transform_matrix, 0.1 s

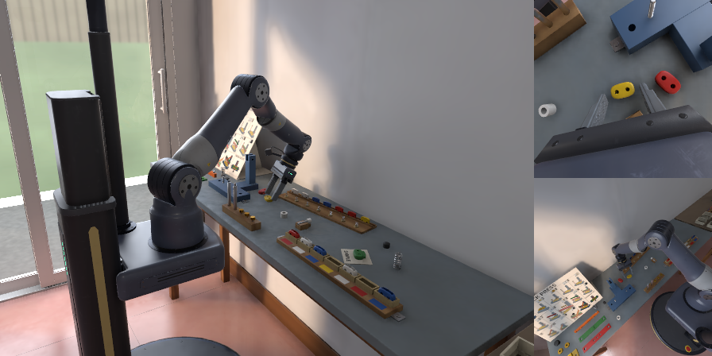R 499 187 24, -47 11 -88, 23 97 0, 60. Base. Camera -295 -988 570, 52 79 -32, 84 -54 2
matrix: -0.854 0.231 -0.466 0.499 0.204 0.973 0.109 0.187 0.478 -0.002 -0.878 0.024; gripper: 0.060
base: 0.000 0.000 0.000

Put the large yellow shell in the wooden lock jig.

matrix: -0.855 0.231 -0.464 0.499 0.204 0.973 0.109 0.187 0.477 -0.002 -0.879 0.016
